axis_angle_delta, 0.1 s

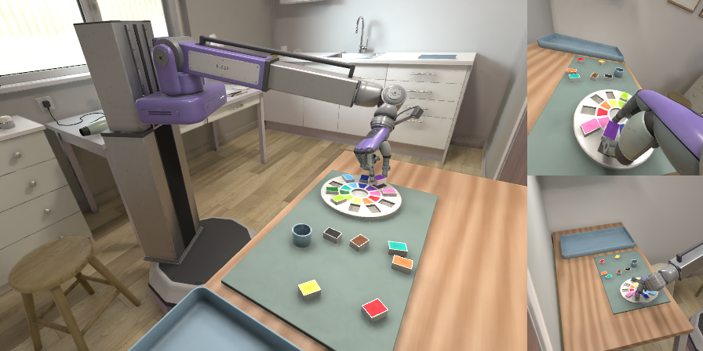R 729 -246 859, 23 -32 -92, -77 -64 3, 11, tips 15 25 121, 15 69 123, 7 33 70, -8 28 65, -17 30 56. Base. Camera 587 -959 1245, -22 85 -48, 97 22 -6

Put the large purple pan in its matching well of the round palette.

position: 0.8 0.9 -0.9; rotation: 0.73 -0.35 0.59 0.4; gripper: 0.0; thumb: 0.1 1.2 -0.3; index: 0.1 -1.2 -0.2; middle: 0.0 0.0 0.0; ring: 0.0 0.0 -0.2; little: 0.1 0.0 0.1
base: 0.0 0.0 0.0
